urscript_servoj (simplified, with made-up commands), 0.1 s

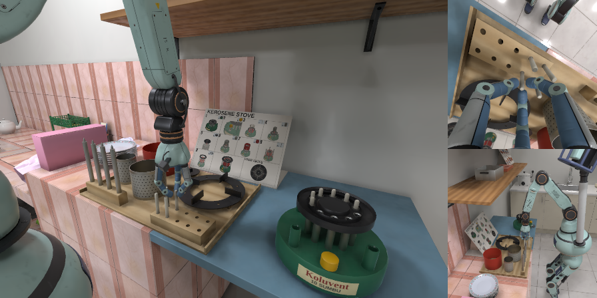R joints -1 29 129 -1 14 -86, 353 8 100, 0 0 -100, 3 100 0, 14, tips 0 -15 146, 13 8 147, -13 8 147. Torso joints 288. Base. Camera -50 -365 406, 83 45 -32, 48 -88 1
servoj([-0.0228, 0.5142, 2.2580, -0.0217, 0.2435, -1.4973])
rq_move(230)
set_thumb([0.000, -0.015, 0.146])
set_index([0.013, 0.008, 0.147])
set_middle([-0.013, 0.008, 0.147])
set_torso([0.288])
set_base([0.000, 0.000, 0.0000])

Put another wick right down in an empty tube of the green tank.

servoj([-0.0229, 0.5191, 2.2591, -0.0233, 0.2357, -1.4953])
rq_move(244)
set_thumb([0.000, -0.011, 0.146])
set_index([0.009, 0.005, 0.147])
set_middle([-0.009, 0.005, 0.147])
set_base([0.000, 0.000, -0.0002])
